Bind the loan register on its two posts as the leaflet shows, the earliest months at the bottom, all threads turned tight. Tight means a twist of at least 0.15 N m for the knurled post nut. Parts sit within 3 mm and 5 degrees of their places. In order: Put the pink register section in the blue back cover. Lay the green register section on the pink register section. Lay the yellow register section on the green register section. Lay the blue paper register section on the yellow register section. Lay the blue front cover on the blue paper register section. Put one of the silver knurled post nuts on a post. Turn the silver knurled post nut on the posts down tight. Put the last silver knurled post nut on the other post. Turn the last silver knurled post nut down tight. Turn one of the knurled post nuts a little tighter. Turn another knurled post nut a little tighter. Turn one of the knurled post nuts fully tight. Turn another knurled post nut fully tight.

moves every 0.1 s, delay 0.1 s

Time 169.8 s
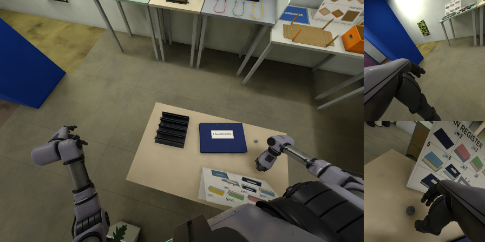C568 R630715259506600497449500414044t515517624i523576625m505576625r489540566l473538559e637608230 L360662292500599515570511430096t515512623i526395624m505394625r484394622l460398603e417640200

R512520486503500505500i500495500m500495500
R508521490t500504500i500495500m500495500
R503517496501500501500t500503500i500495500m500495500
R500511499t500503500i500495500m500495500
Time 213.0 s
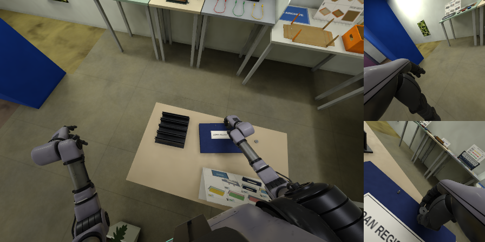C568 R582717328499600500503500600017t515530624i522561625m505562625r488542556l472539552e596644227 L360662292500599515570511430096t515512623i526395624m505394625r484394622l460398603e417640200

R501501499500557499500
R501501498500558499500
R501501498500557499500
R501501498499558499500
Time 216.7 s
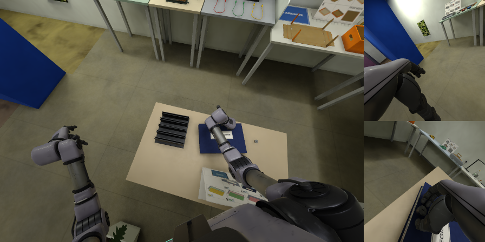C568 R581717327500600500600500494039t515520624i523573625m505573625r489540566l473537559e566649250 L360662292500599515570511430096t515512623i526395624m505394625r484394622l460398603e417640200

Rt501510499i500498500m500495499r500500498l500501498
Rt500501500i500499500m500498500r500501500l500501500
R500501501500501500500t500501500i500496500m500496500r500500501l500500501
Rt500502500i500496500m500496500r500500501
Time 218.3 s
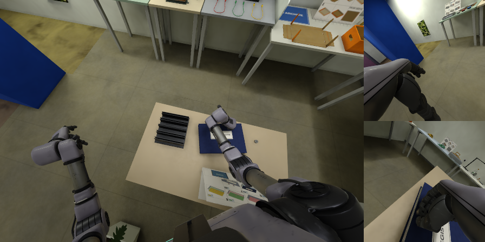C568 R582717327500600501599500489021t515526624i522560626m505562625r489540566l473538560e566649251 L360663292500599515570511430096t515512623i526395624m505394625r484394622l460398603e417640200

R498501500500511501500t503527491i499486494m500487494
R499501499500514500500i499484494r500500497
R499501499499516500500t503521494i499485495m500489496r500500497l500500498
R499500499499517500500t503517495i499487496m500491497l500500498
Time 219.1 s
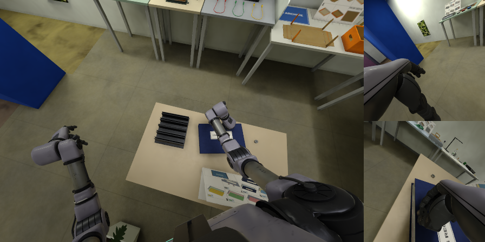C568 R582717328500600501587500451016t512528624i521559626m505560625r488541558l473538554e564645261 L360662292500599515570511430096t515512623i526395624m505394625r484394622l460398603e417640200

R498501499499506501500m500488494r500501498l500501498
R498501499500506501500
R498501499500506500500
R498501499500506500500t508525491r500501499l500501499
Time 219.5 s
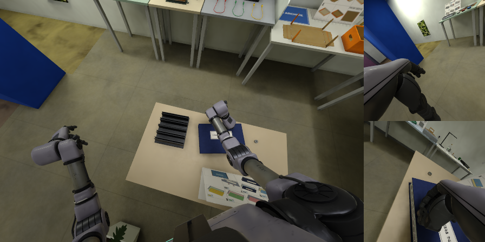C568 R582717327500600501584501445016t512529624i522559625m505560625r488542557l473539552e564644263 L360663292500599515570511430096t515512623i526395624m505394625r484394622l460398603e417640200

R498501499500505500500
R498501499500506501500
R498501499499506501500
R498501499499506501500
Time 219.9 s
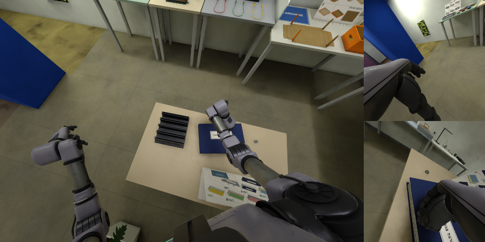C568 R582717327500600501579501439016t513529624i522559625m505560625r488543556l472539552e563644265 L360662292500599515570511430096t515512623i526395624m505394625r484394622l460398603e417640200

R498501499500506500500
R498501499500506500500
R498501499500505500500
R498501499500505501500
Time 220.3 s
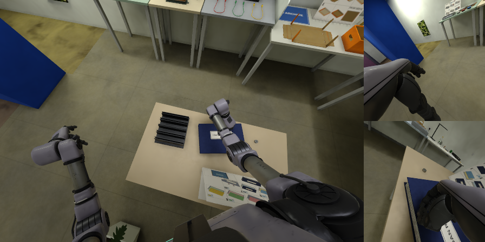C568 R582717327500600500574500433016t513529624i522559625m505560625r488543556l472539552e563643267 L360662292500599515570511430096t515512623i526395624m505394625r484394622l460398603e417640200

R498501499500506501500
R498501499500506501500
R498501499500506500500
R498501500500507500500t508525491l500501499
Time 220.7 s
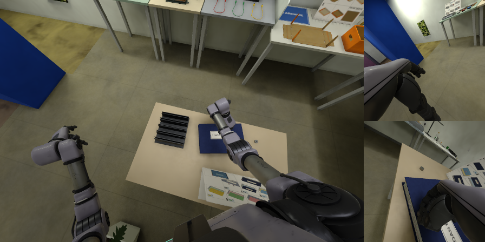C568 R582717327500600501569501428016t513528624i522559625m505560625r488543556l472539552e564642269 L360662292500599515570511430096t515512623i526395624m505394625r484394622l460398603e417640200

R498501500499510501500
R498501500500513501500
R498501500500510500500
hold
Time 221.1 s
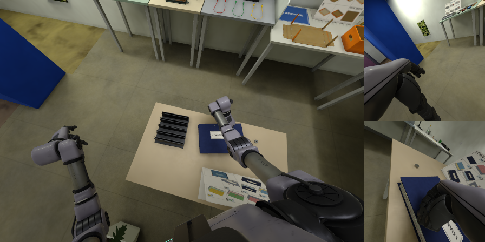C568 R582717327500600501558500419016t514528624i522559625m505560625r488543556l472540551e564640272 L360663292500599515570511430096t515512623i526395624m505394625r484394622l460398603e417640200

hold
R499500500500500500500
hold
hold
hold
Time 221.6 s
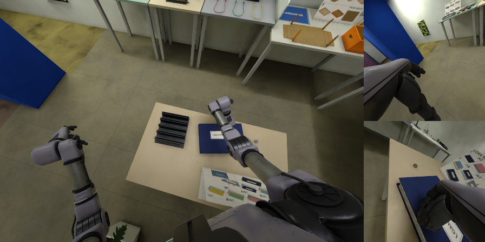C568 R582717327501600500558500418016t514528624i522559625m505560625r488543556l472540551e564640273 L360662292500599515570511430096t515512623i526395624m505394625r484394622l460398603e417640200

hold
R499500500500499500500t504513497i499493498m500494498
Rt500499500i500499500m500499500
R499500500500499500500i500501500m500501500
R499500500500498500500
R499500500t500500499i500501500m500501500
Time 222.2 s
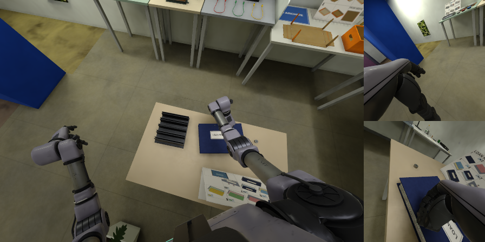C568 R582717327501600500559500419020t514526624i522561626m505562625r488543556l472540551e563640272 L360662292500599515570511430096t515512623i526395624m505394625r484394622l460398603e417640200

R500498500t500499500
R500494500t500495500i500504500m500505500
R500491500t501493501i501511499m500510500r500498505l500499504
R500488500t501491500i502516498m500512500r500497506
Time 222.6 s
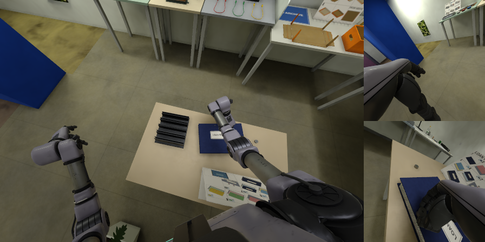C568 R582715327501600500560500420025t514524624i522564626m505565625r488543556l472540551e564641271 L360662292500599515570511430096t515512623i526395624m505394625r484394622l460398603e417640200

R501486500t501493500i501512499m500510500r500497507l500499504
R500491500t500497500i500505500r500499506l500499504
R500497500l500499504
Rl500499504
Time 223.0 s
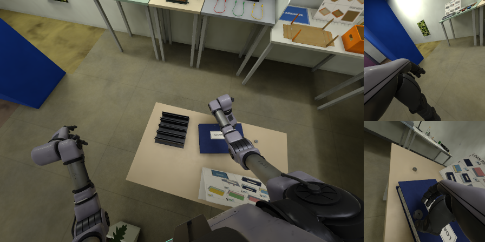C568 R582711327501600501560500420045t515517624i523577625m505576625r489539563l473539555e566641270 L360662292500599515570511430096t515512623i526395624m505394625r484394622l460398603e417640200

hold
R500499500r500500501l500499501
R500495500e501495499 L500495500e500495500
R500487500e501487499 L500487500e500487500
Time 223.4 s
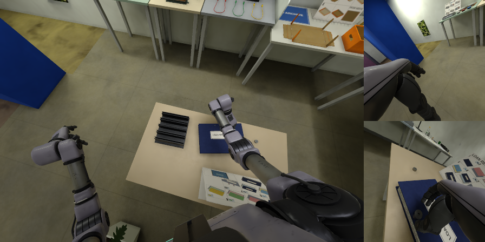C568 R582711327501600500560500420045t515517624i523576625m505577625r489540566l473538559e566641270 L360662292500599515570511430096t515512623i526395624m505394625r484394622l460398603e417640200

R500479500e501480499 L500478500e500480500
R500474500e502478499 L500474500e499477500
R500475500e502479499 L500475500e499477501
R500477500e501479499 L500476500e499478501
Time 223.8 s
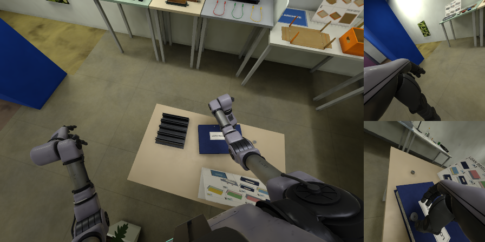C570 R579716325501600500560500420045t515517624i523576625m505577625r489540566l473537559e563647267 L357667290500599515570511430096t515512623i526395624m505394625r484394622l460398603e414646198

R500481500e500479500 L500481500e500480500
R500487500e499479502 L500487500e502482499
hold
hold
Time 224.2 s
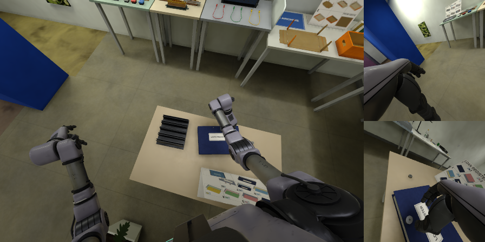C569 R585712327501600500560500420045t515517624i523576625m505577625r489540566l473537559e568643269 L362663292500599515570511429096t515512623i526395624m505394625r484394622l460398603e420641201

hold
hold
hold
B499498504
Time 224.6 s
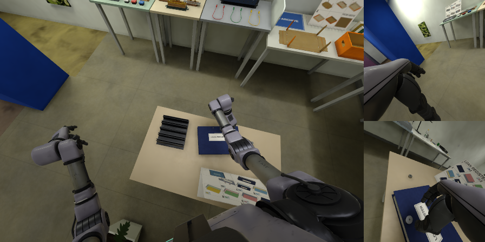C568 R581709326501600500560500420045t515517624i523576625m505577625r489540566l473537559e565640268 L359661290500599515570511430096t515512623i526395624m505394625r484394622l460398603e417638199

B497490515
B495479533
B492468549
B491459562
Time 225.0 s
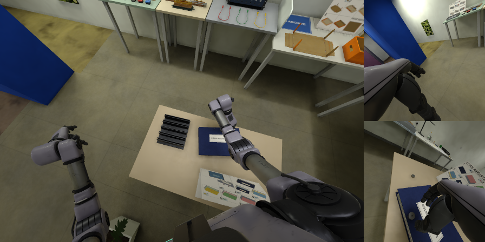C569 R581712330501600500562500422045t515517624i523576625m505577625r489540566l473537559e566642270 L360663289500599515572511431096t515512623i526395624m505394625r484394622l460398603e418641200

B490455568
B491458565
B492464556
B493471545
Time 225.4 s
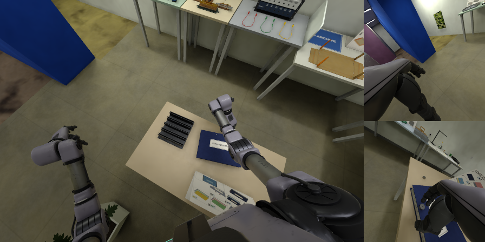C569 R582713328501600500562500421045t515517624i523576625m505577625r489540566l473537559e566643268 L361664288500599515572511431096t515512623i526395624m505394625r484394622l460398603e418642199

B495482528
hold
hold
hold
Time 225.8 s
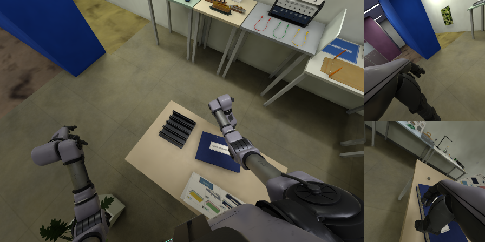C569 R582713328501600500560500420045t515517624i523576625m505577625r489540566l473537559e566643270 L360664292500599515570511430096t515512623i526395624m505394625r484394622l460398603e418642201

hold
hold
hold
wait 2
R500501499499499501500
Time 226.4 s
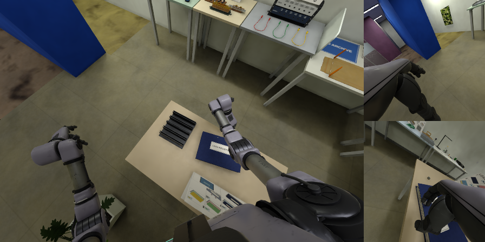C569 R582713328501600500560500420045t515517624i523576625m505577625r489540566l473537559e566643270 L360664292500599515570511430096t515512623i526395624m505394625r484394622l460398603e418642201

R501502498498497502500
R501503497498495504500
R502504496497494506500
R502506495496492507500
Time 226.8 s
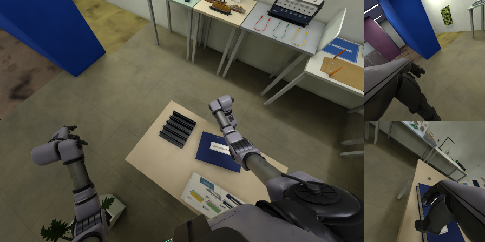C569 R583714327495600497565501424045t515517624i523576625m505577625r489540566l473537559e568644270 L360664292500599515570511430096t515512623i526395624m505394625r484394622l460398603e418642201

R502506494495490508500
R502507493495489510500
R503508491494487511500
R504508490493486512500
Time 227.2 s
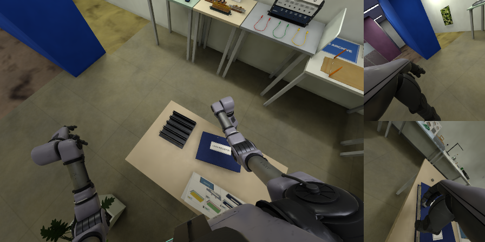C569 R583717323483598488576505435045t515517624i523576625m505577625r489540566l473537559e570644268 L360664292500599515570511430096t515512623i526395624m505394625r484394622l460398603e418642201

R503508488492484514500
R504508487493482515500
R505509486493480517500
R505508484492479518500
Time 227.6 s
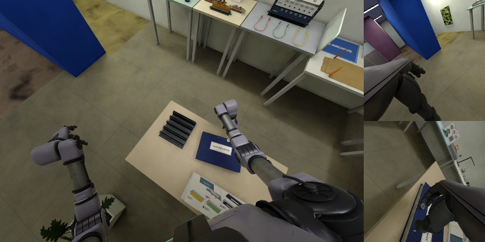C569 R584720318470592473587514453045t515517624i523576625m505577625r489540566l473537559e573645266 L360664292500599515570511430096t515512623i526395624m505394625r484394622l460398603e418642201

R506507484492478519500
R507506482492477520500
R507506481493476521500
R508505480493475523500
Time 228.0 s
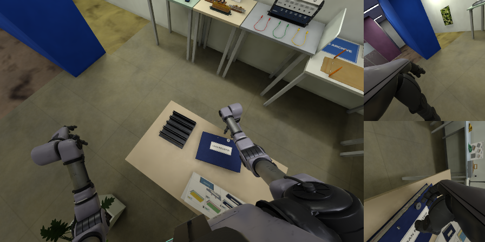C569 R586722310459577451591535479045t515517624i523576625m505577625r489540566l473537559e579645263 L360664292500599515570511430096t515512623i526395624m505394625r484394622l460398603e418642201

R509504479493473524500
R510502479494472524500
R511501478495471524500
R513501477495470525500
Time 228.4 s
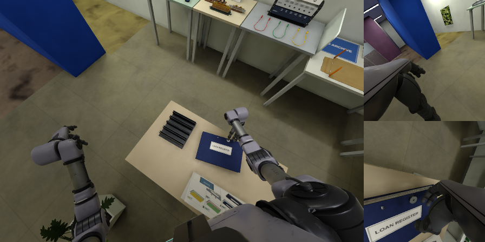C569 R590723299461554426573568511045t515517624i523576625m505577625r489540566l473537559e588645257 L360664292500599515570511430096t515512623i526395624m505394625r484394622l460398603e418642201

R514500478496471526500
R515499478497470526500
R517499478498469526500
R517499479499469527500
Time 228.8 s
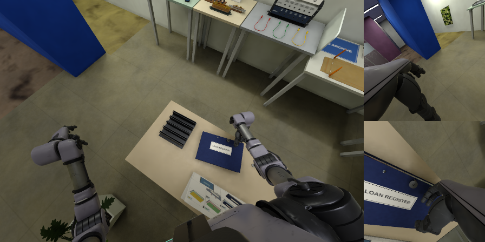C569 R597722291477540411540587529045t515517624i523576625m505577625r489540566l473537559e593644254 L360664292500599515570511430096t515512623i526395624m505394625r484394622l460398603e418642201

R518499480499469527500
R519499481500469527500
R519499482501469527500
R519499483502469527500
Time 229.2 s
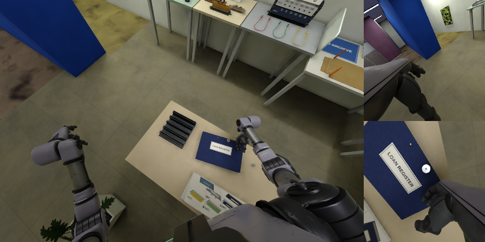C569 R606722281508536407482592534045t515517624i523576625m505577625r489540566l473537559e602641249 L360664292500599515570511430096t515512623i526395624m505394625r484394622l460398603e418642201

R518500484503470526500
R518500485504469526500
R517500488505471525500
R517501489505471525500
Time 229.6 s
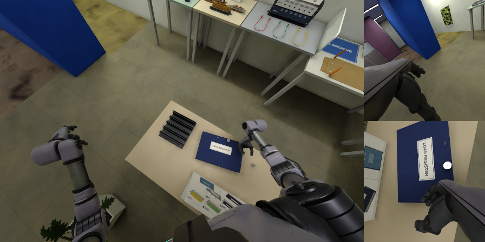C569 R615722276531549418437575520045t515517624i523576625m505577625r489540566l473537559e609638245 L360664292500599515570511430096t515512623i526395624m505394625r484394622l460398603e418642201

R515501490505473523500
R514501491506473523500
R513501492506474522500
R511501494507475521500
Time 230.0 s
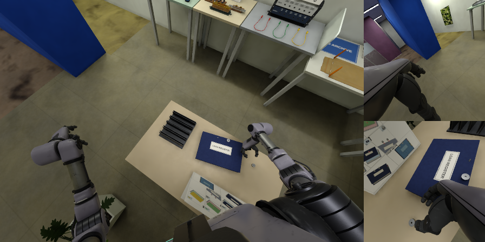C569 R621723273541566437413549496045t515517624i523576625m505577625r489540566l473537559e615635242 L360664292500599515570511430096t515512623i526395624m505394625r484394622l460398603e418642201

R509502495507476521500
R508502495507477520500
R506501496507479518500
R505500497507481517500
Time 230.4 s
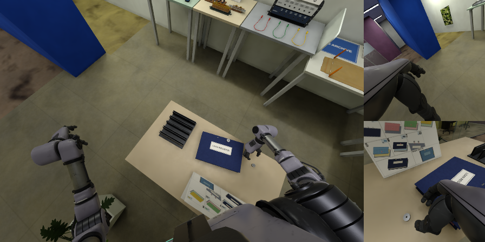C569 R624725272537583459408525469045t515517624i523576625m505577625r489540566l473537559e619631239 L360664292500599515570511430096t515512623i526395624m505394625r484394622l460398603e418642201

R505500497506482515500
R504501498506483514500
R502501498506485513500
R501500498505487512500
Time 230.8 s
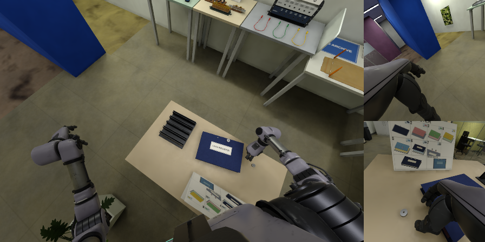C569 R625725271526593474415510449045t515517624i523576625m505577625r489540566l473537559e622629238 L360664292500599515570511430096t515512623i526395624m505394625r484394622l460398603e418642201

R501499499505488511500
R500499499504490509500
R501500499504491508500
R500500499503493506500
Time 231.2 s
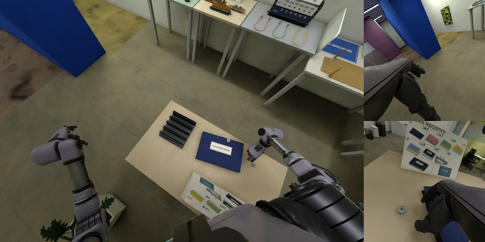C569 R625725271516597484423502436045t515517624i523576625m505577625r489540566l473537559e624627237 L360664292500599515570511430096t515512623i526395624m505394625r484394622l460398603e418642201

R500500499503495505500
R500500500502496504500
hold
R500500500
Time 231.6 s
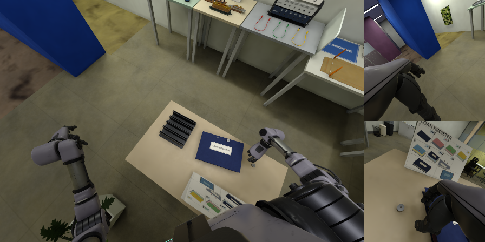C569 R625725271512598487427500432045t515517624i523576625m505577625r489540566l473537559e625626237 L360664292500599515570511430096t515512623i526395624m505394625r484394622l460398603e418642201

hold
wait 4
R499500499
hold
hold
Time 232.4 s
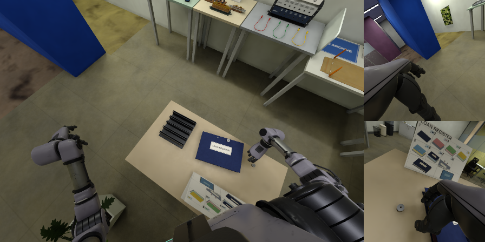C569 R625725271512598487427500432045t515517624i523576625m505577625r489540566l473537559e625626237 L360664292500599515570511430096t515512623i526395624m505394625r484394622l460398603e418642201

hold
R504505495502500501500
R508511488504500503500
R512518479505500505500
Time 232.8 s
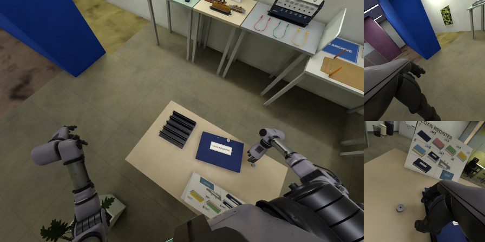C569 R625726270511599488427500432045t515517624i523576625m505577625r489540566l473537559e625626237 L360664292500599515570511430096t515512623i526395624m505394625r484394622l460398603e418642201

R513520477506500506500
R509514484
R505505493502500501500
hold
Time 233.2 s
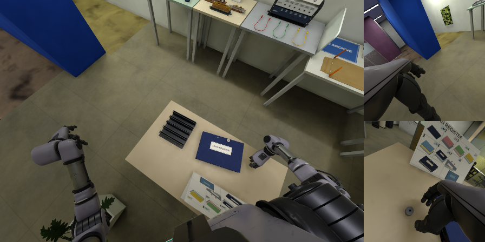C569 R630733262505600495427500432045t515517624i523576625m505577625r489540566l473537559e625626234 L360664292500599515570511430096t515512623i526395624m505394625r484394622l460398603e418642201

hold
R505510492502500502500t500502500i500499500m500498500
R509519485504500504500t500505500i500496500m500495500
R507522486504500504500i500496500
